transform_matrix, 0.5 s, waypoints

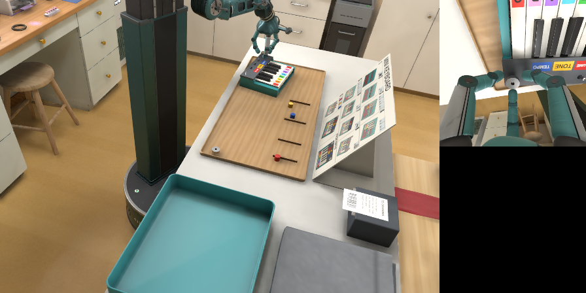R 132 387 856, 0 1 -100, -30 -95 -1, 38, tips 0 -28 152, 24 14 152, -23 13 152. Base. Camera 932 -874 1575, -47 59 -65, 74 66 7
matrix: 0.953 -0.303 0.004 0.132 -0.303 -0.953 0.006 0.387 0.002 -0.007 -1.000 0.856; gripper: 0.038; thumb: 0.000 -0.028 0.152; index: 0.024 0.014 0.152; middle: -0.023 0.013 0.152
base: 0.000 0.000 0.000

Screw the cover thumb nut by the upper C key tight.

matrix: 0.952 -0.306 0.003 0.132 -0.306 -0.952 0.008 0.385 0.000 -0.008 -1.000 0.855; gripper: 0.032; thumb: 0.000 -0.023 0.152; index: 0.020 0.012 0.152; middle: -0.019 0.010 0.152
